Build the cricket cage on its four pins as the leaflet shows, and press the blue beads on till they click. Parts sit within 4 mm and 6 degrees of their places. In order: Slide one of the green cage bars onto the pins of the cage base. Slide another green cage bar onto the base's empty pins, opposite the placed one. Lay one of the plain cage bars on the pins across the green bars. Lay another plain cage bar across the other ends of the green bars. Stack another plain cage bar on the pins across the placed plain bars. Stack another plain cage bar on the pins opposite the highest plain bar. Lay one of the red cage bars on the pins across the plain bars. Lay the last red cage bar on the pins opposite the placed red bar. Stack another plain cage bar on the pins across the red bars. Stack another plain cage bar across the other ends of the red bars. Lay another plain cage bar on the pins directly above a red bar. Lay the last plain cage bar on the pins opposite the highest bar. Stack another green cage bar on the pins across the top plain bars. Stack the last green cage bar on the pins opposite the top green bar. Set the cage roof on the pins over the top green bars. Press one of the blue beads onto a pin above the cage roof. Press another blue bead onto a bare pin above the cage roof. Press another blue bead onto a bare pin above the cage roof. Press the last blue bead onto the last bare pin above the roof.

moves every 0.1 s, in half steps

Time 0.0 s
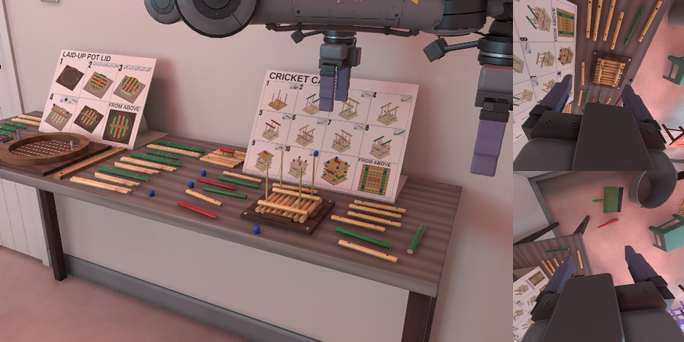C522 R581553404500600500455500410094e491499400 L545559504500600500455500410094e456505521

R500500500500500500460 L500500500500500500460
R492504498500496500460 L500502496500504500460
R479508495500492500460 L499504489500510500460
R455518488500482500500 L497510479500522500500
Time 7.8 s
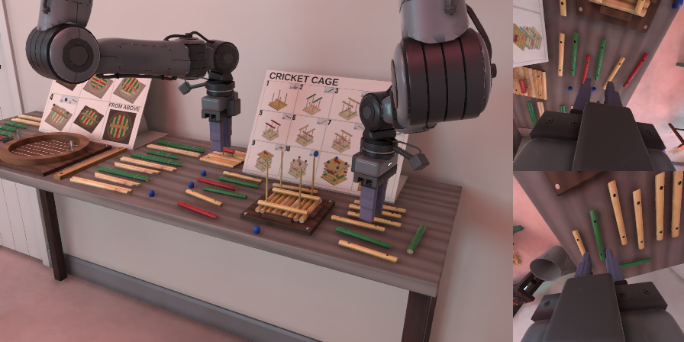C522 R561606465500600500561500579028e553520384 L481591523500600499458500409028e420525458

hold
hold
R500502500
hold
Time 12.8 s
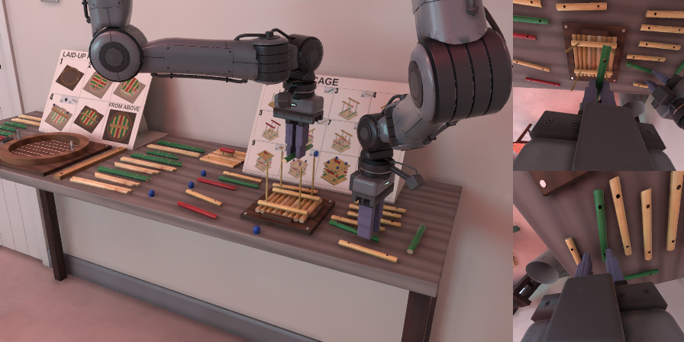C522 R561616466500600500560500580028e560520387 L524584494499600500583501444012e440528479

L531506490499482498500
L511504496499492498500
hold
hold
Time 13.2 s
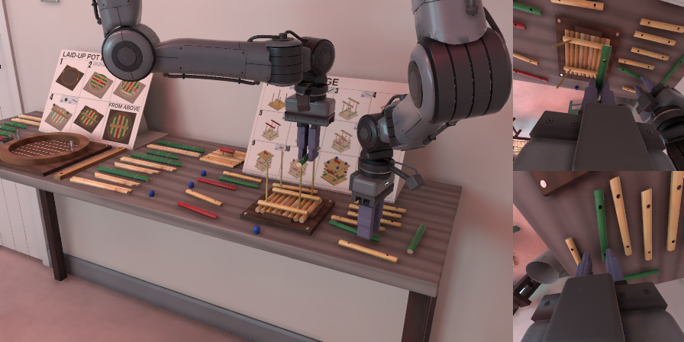C522 R561616466500600500560500580028e560520387 L530585492500600500590500456012e444527478

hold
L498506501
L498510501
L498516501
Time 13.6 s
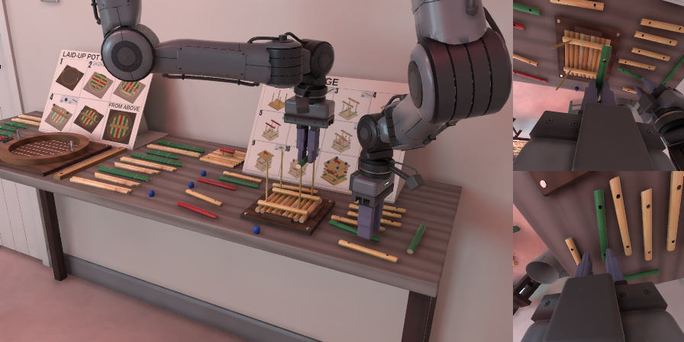C522 R561616466500600500560500580028e560520387 L530586492500600500590500456012e444527477

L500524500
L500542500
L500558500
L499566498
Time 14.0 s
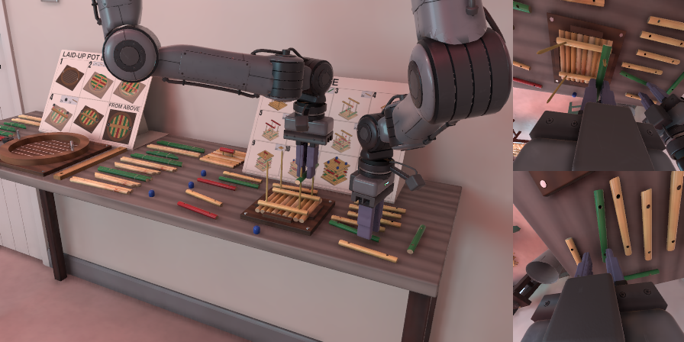C522 R561616466500600500560500580028e560520387 L530595492500600500590500456012e446527472

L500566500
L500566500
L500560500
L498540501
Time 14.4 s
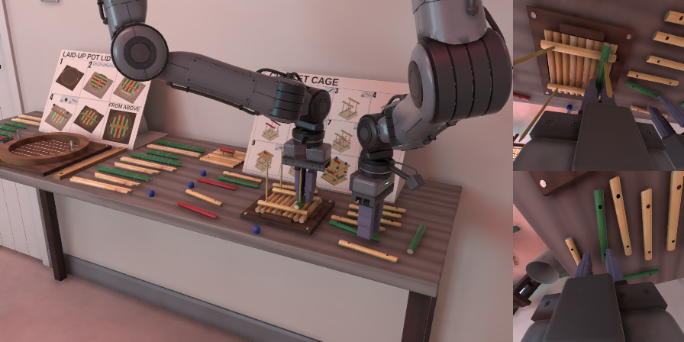C522 R561616466500600500560500580028e560520387 L530611492500600500590500456012e450526467

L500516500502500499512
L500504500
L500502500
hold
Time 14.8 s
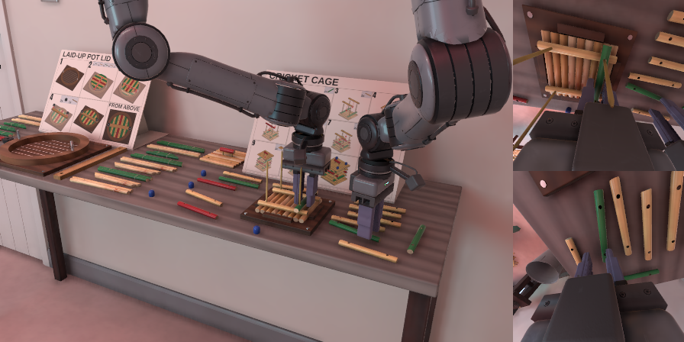C522 R561616466500600500560500580028e560520387 L530612492500600500590500456024e451526467

hold
hold
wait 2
R500496500 L498486501
R500490500 L493470504500504500504
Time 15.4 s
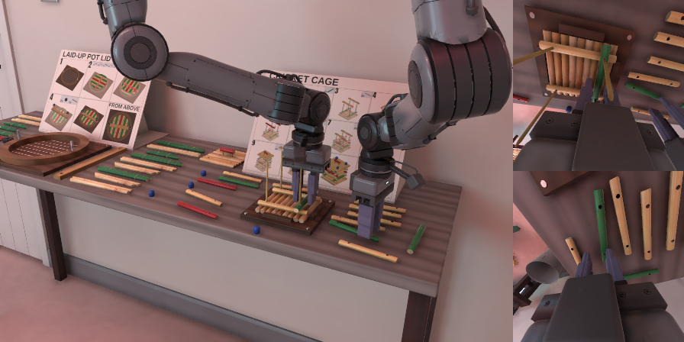C522 R561616466500600500560500580028e560520387 L530611492500600500590500456024e450526467

R499480503 L476454518500520500500
R496474509 L455442534498538501500
R488484523500504500500 L436438550498552501500
R482498533500508500500 L426440560500560500500
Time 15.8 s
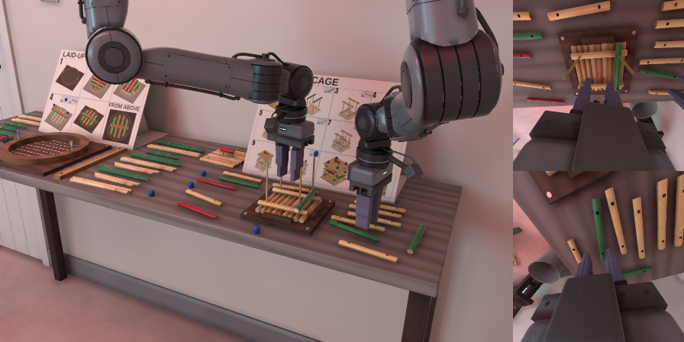C522 R559612469500600500562500579028e557521388 L519597500500600500571500430028e437528472

R484514529500508500500 L423446564500564500500
R492522518500506500500 L427458566501566502500
R498520508 L437480572501568502500
R499512503 L446504579500568500500
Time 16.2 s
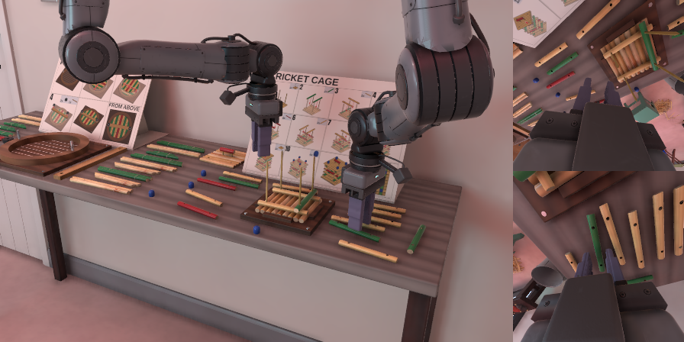C522 R558615473500600500565500576028e558523393 L505590514500600501534501406028e426527471

R500506500 L459530583500566500500
L467552585501564502500
L474564588501564502500
L476568587500564500500
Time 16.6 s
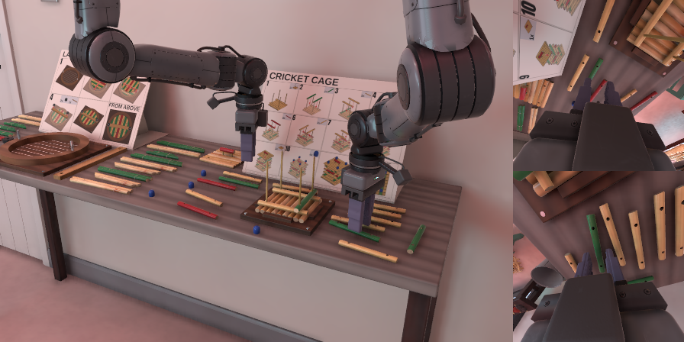C522 R558616473500600500565500576028e558523393 L497602535499600500478500402028e431528474

L478566579500560500500
L483560567500550500500e515496563
L490548543502530499500
L495534516
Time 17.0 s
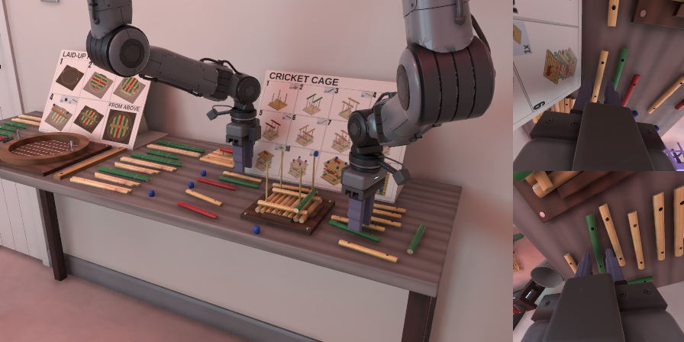C522 R558616473500600500565500576028e558523393 L494615547500600500449500414028e435527487

L498518501
hold
hold
L500500500
R500502500
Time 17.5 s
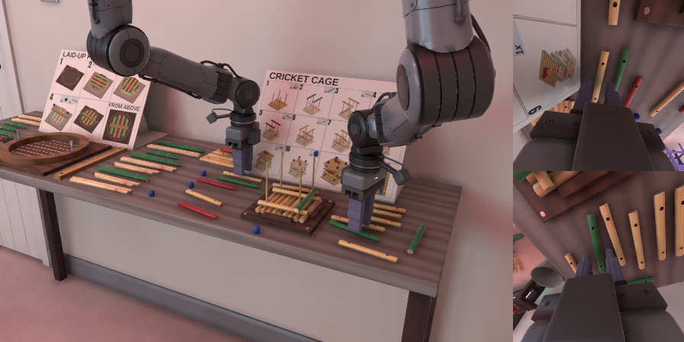C522 R558616473500600500565500576028e558523393 L494616547500600501450500414028e435527488

R500512500
R500520500
R501520502
R500516500
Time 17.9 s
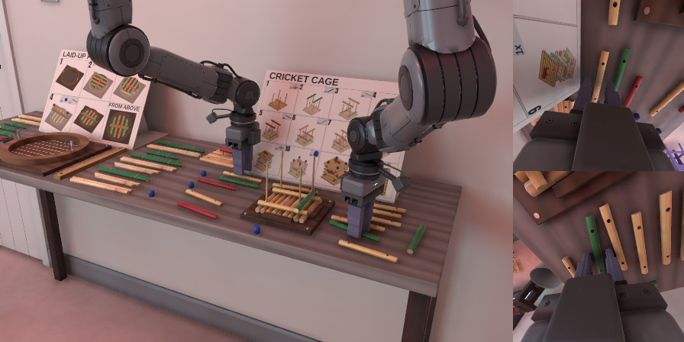C522 R558620473500600500565500576028e559523394 L494616547500600501450501414028e435527488

hold
hold
R500500500500500500472
hold
hold
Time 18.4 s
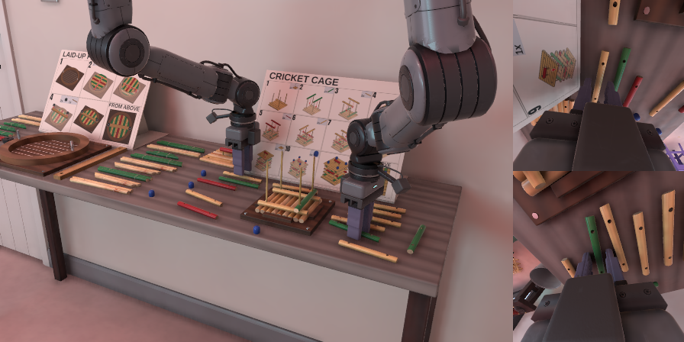C522 R557621473500600500564500576028e559523395 L494616547500600501450501414028e435527488

hold
hold
hold
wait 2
R500486500
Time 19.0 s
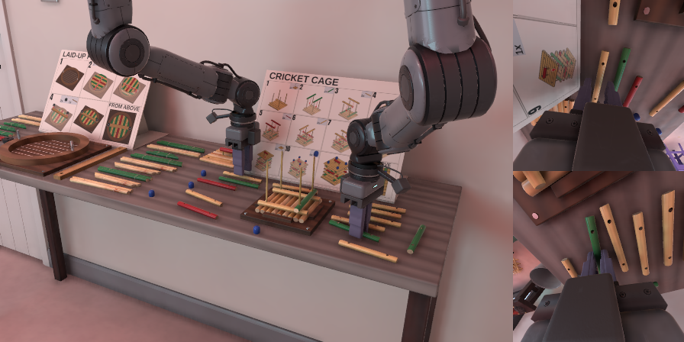C522 R557621473500600500565500576012e559523395 L494616547500600501450501414028e435527488

R497466499500502500500
R487440498500512500500
R475420496500524500500
R457408492500542500500
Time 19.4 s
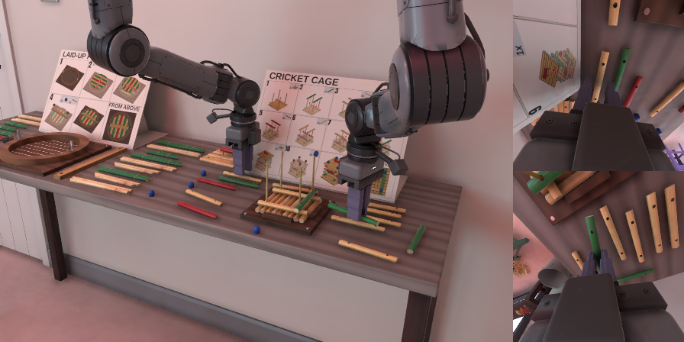C522 R555608473500600501571500570012e553522389 L494616547500600501450500414028e435527488

R441406494499556498500
R431412504497562499500
R427422521498566501500
R422444544500568500500
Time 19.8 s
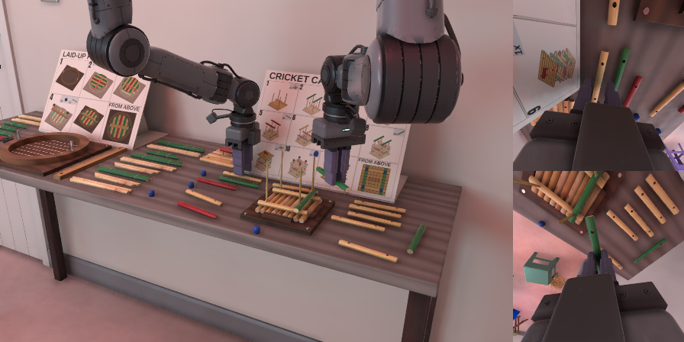C522 R543591473500600500593500537012e545521385 L494616547500600501450500414028e435527488

R418466562500566500500
R419484576500564500500
R418494583501560502500
R425500579501556502500
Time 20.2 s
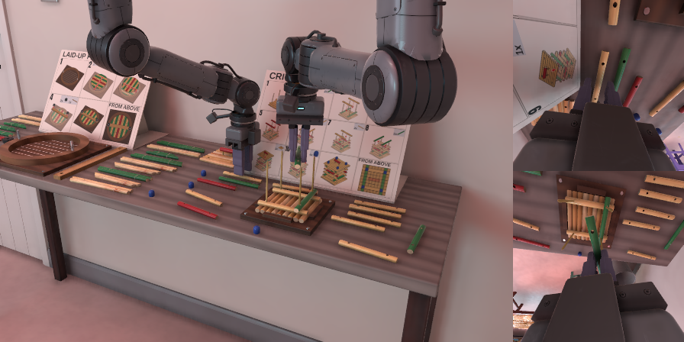C522 R525584487501600500599499488012e549526403 L494616547500600501450501414028e435527488

R434500569501550502500
R454504549500534500500
R476508527500518500500
R492506509501508502500
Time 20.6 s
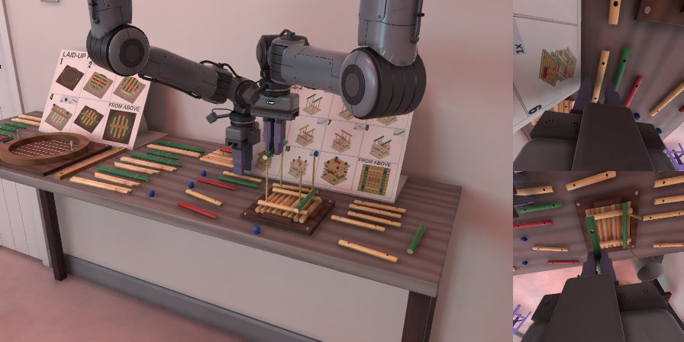C522 R512585501501600499590499457012e546528417 L493616547500600501450501414028e435527488

hold
hold
hold
R500504500 L500512500
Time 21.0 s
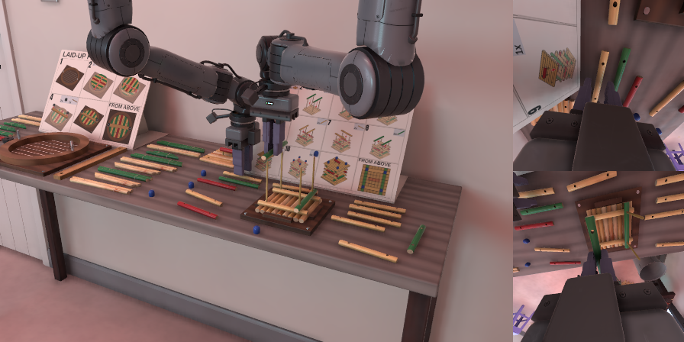C522 R512585501500600500590500455012e545528417 L494616547500600501450501414028e435527488

R500510500 L497522499
R500516500 L498520501
R500524500 L498514501500500500472
R500542500 L500508500
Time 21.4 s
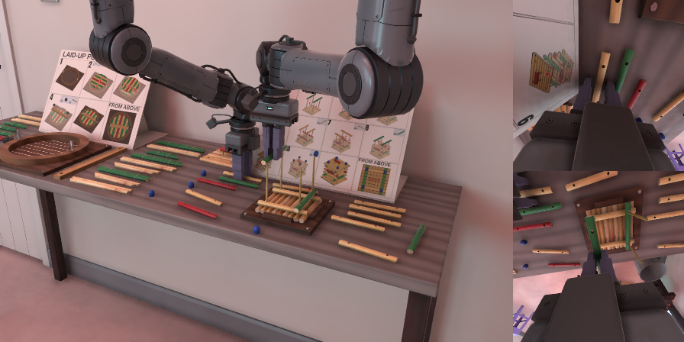C522 R512589501500600500590500456012e545528417 L493620547500600501450500414028e435527490

R500558500
R500566500
R500566500
R500566500
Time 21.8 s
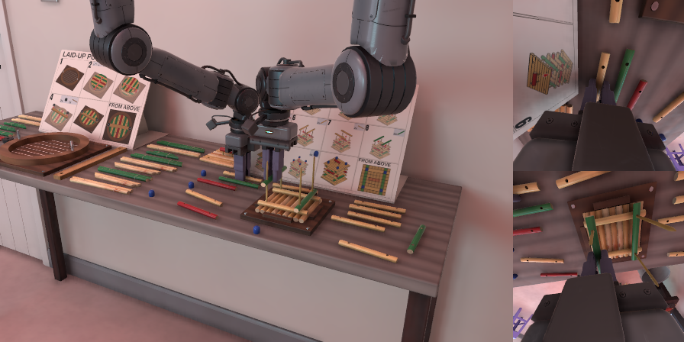C522 R512603501500600500590500456012e543528418 L493620547500600501450500414012e435527490

R500560500
R502540499
R502518499500500500512
hold
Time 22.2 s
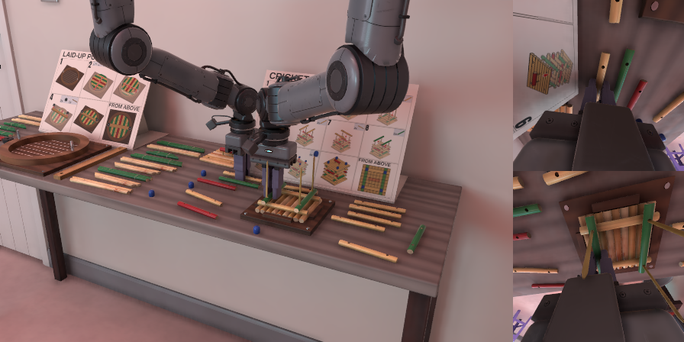C522 R512612501500600500590500456012e541528420 L493620547500600501450500414012e435527490

hold
hold
hold
hold
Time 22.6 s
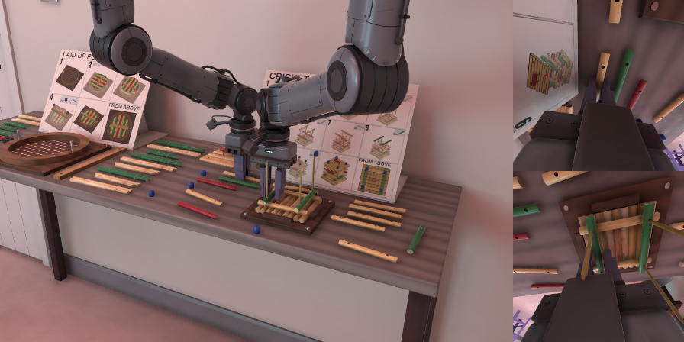C522 R512612501500600500590500456024e541528420 L493620547500600501450500414012e435527490

hold
hold
R500486500 L500488500
R505470497500496500500 L501474497
R529454491500482500500 L499454487
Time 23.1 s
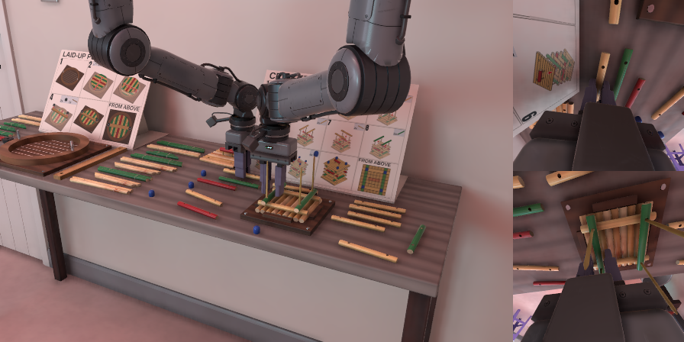C522 R512610501500600500590500456024e542528419 L494618547500600501450501414012e435527489

R556442482500464500500 L502436471
R579438476500448500500 L505430447498498501500
R590440472500440500500 L504430429
R595448474499436498500 L503432420498498501500
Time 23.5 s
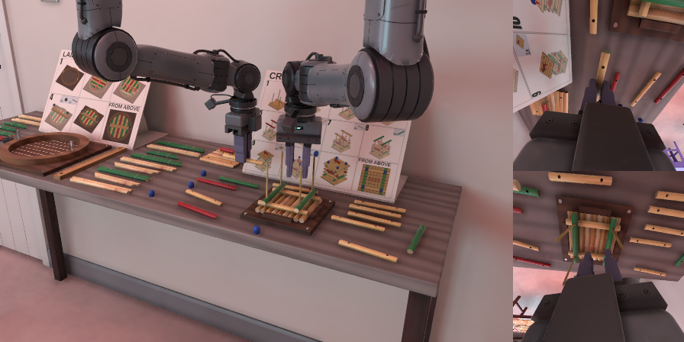C522 R526597497500600500599500485024e546527408 L494604539500600500451500413012e430528477

R597458480499434498500 L505434419500496500500
R600480490500434500500 L511438418
R598504498500434500500 L518446414498498501500
R594530512499434498500 L533456412498498501500
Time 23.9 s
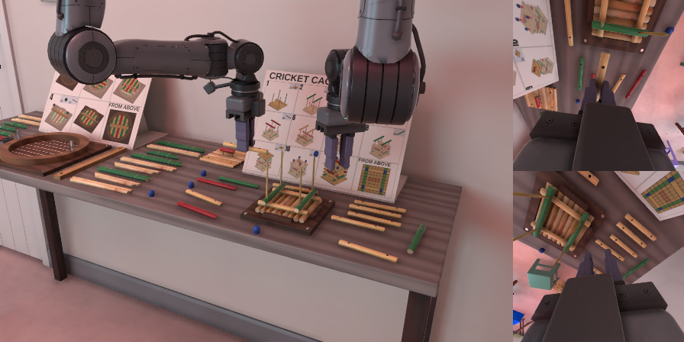C522 R547591493499600501594500535024e542527405 L496590521500600501452501412012e424527466

R592552524499436498500 L548468414500496500500
R589562532499436498500 L560482418
R585566533500438500500 L566492422497498499500
R578566529500442500500 L564498430497498499500
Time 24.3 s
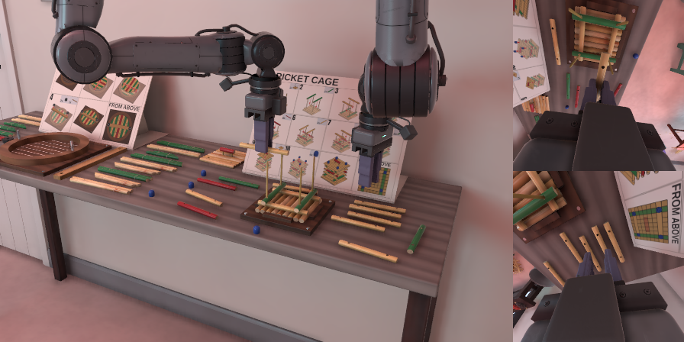C522 R567602499500600500566500575024e555527417 L507584502500600501454501411012e424527469

R567562525502450499500 L555500439
R540548514502472499500 L537504459500498500500
R516534505500492500500 L520508478
R500520500 L506508490
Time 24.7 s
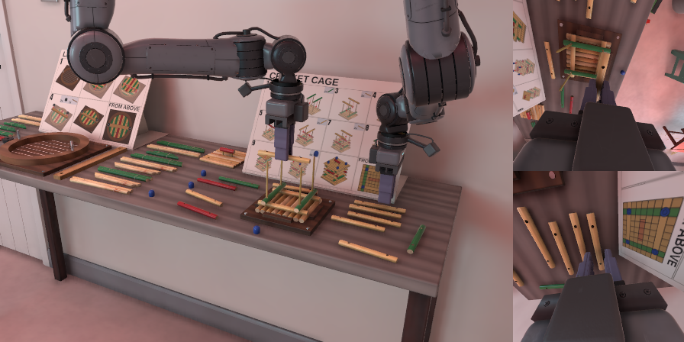C522 R579615503500600500541500591024e567525425 L517585490500600500456500410012e429528472

hold
hold
hold
R498510501 L500504500
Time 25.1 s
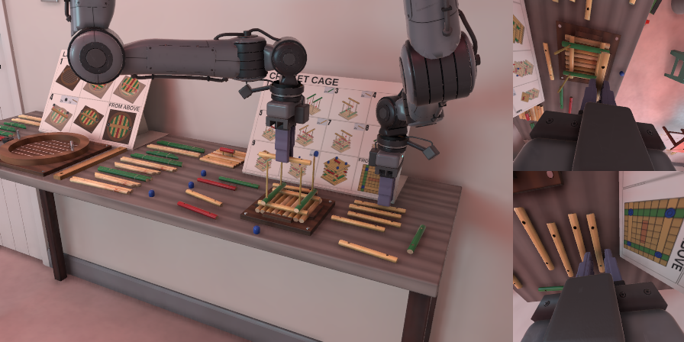C522 R579616503500600500541500591024e568525425 L518585490500600500456500410012e429528472

R498522501 L500508500
R500522500 L500516500
R500514500500500500476 L500524500
R500506500 L500538500
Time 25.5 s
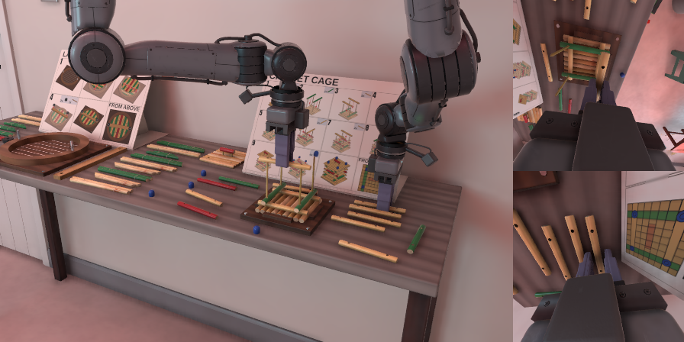C522 R579620503500600500541500591024e568524427 L518589490500600500456500410012e429528473

L501552502
L501556502
R500500500 L500558500
L499558498
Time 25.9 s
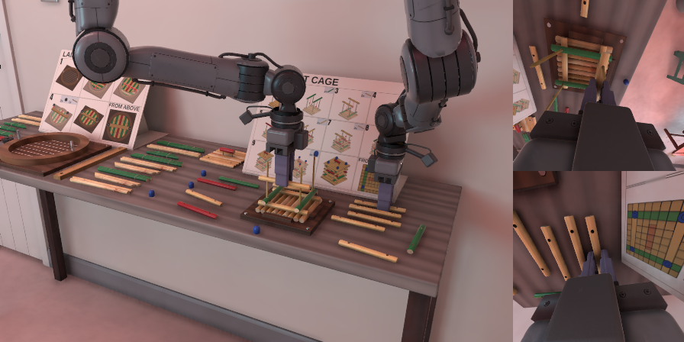C522 R579620503500600500541500591012e568524427 L518601490500600500456500410012e431528476

L500554500
L500534500
L500514500499500498512
hold
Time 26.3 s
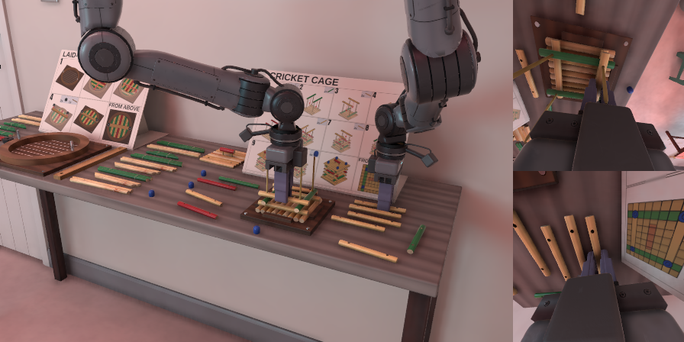C522 R579620503500600500541500591012e568524427 L518609490500600500456500410012e432528478

hold
L500500500
hold
hold
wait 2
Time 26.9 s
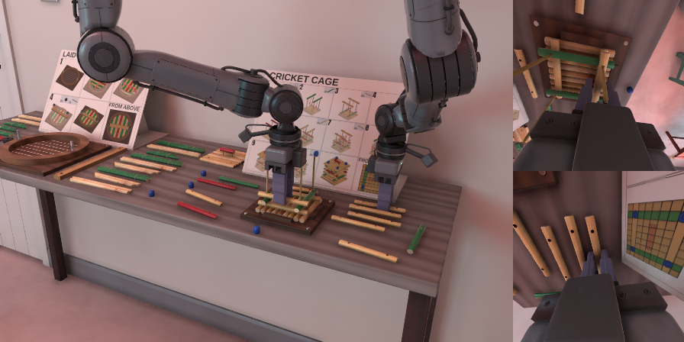C522 R579620503500600500541500591012e568524427 L518609490500600500456500410024e432528478

R500490500 L500492500
R498474501 L497482502500500500504
R493452499 L481476511500502500500
R482434501501500502500 L461478520501506502500
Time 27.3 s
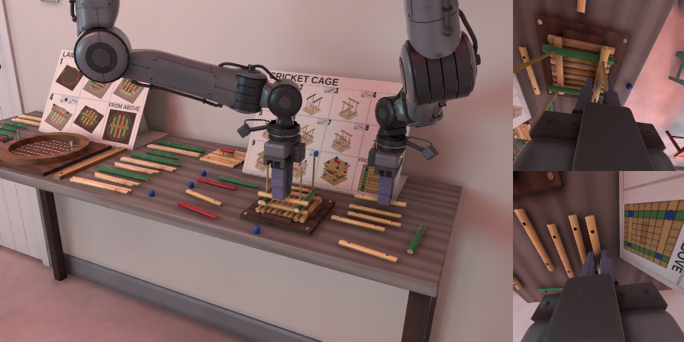C522 R578614503500600500541500591012e567525424 L516606491501600500455500411024e430528477

R460428502 L439494530501510502500
R438430505500502500500 L425510538500510500500
R423436506 L417516540500512500500
R413442505497502499500 L418516542500512500500e446488482
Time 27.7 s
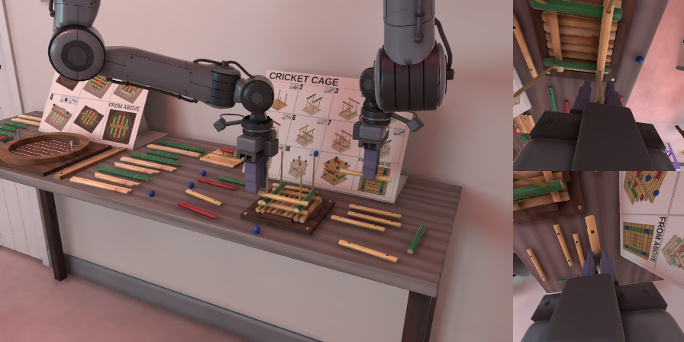C522 R566599504500600501542499591012e555527421 L501606498500600500448500415028e418526475

R412446506 L420516541500512500500
R410448507500502500500 L420516541500512500500
R410452507 L419516543500512500500
R409460505498502501500 L421516540500510500500
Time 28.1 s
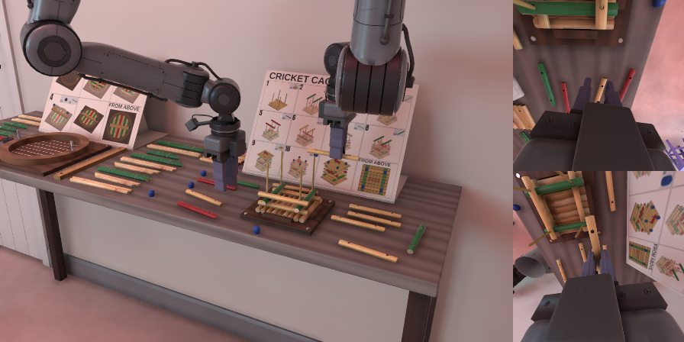C522 R546587505500600501543499590012e542528420 L483610508500600500440500420028e407523472

R414474507498502501500 L432518534500508500500
R423490506500502500500 L448522527500508500500
R449502503 L474522515
R473510501 L491520505
